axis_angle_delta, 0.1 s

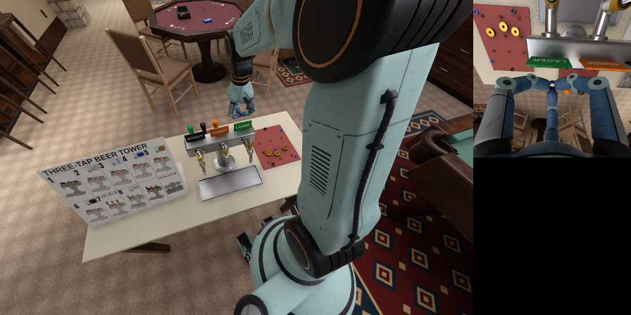R 448 -69 289, 0 -1 -100, 63 78 0, 10, tips 0 -13 133, 12 6 132, -11 7 132. Base. Camera 33 177 741, 46 -26 -85, -49 -87 0

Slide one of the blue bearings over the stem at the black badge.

position: -1.6 4.9 1.3; rotation: 0.69 0.37 -0.63 0.8; gripper: 0.0; thumb: 0.0 0.3 -0.2; index: -0.4 -0.2 -0.2; middle: 0.3 -0.2 -0.2
